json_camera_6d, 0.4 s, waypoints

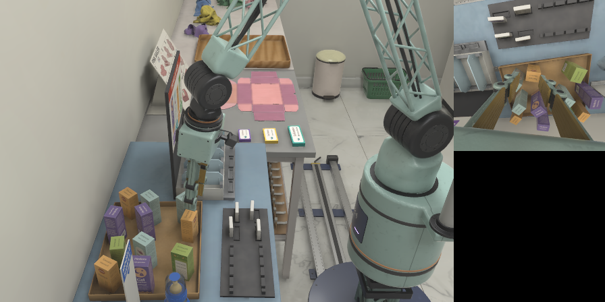R -87 117 1182, -13 78 61, -27 56 -78, 51. Camera 914, 0 -83 -56
{"arm": {"position": [-0.087, 0.117, 1.182], "rotation": [0.955, 0.266, -0.133, -0.266, 0.564, -0.782], "gripper": 0.051}}

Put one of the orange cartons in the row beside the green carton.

{"arm": {"position": [-0.088, 0.136, 1.181], "rotation": [0.955, 0.263, -0.136, -0.263, 0.545, -0.796], "gripper": 0.051}}
